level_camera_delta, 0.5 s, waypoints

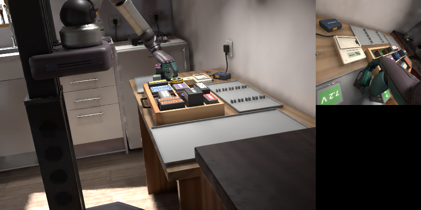R 19 378 1587, 0 100 0, 71 0 -71, 55, tips 15 11 125, 24 81 126, 7 81 125, -10 40 64, -21 39 58. Base. Camera 1195, -3 31 95, 100 10 0

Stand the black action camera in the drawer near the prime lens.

R506463493500483500485t501516498i499492499m499491498r500500496l500501496 B500500500
